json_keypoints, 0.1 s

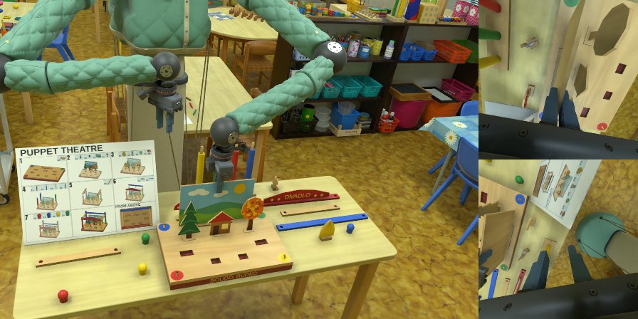R 543 -110 318, 0 0 -100, -84 -54 0, 32. L 730 29 181, 0 0 -100, 100 -4 0, 5. Camera 1790 -391 1006, -77 35 -53, 35 93 11
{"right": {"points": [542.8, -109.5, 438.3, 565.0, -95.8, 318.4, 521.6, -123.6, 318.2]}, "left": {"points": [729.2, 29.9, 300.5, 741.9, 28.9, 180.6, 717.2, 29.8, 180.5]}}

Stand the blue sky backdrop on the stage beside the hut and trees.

{"right": {"points": [542.9, -109.5, 438.2, 565.2, -96.0, 318.3, 521.7, -123.8, 318.2]}, "left": {"points": [728.7, 30.4, 297.7, 739.2, 29.4, 177.7, 719.1, 30.2, 177.6]}}
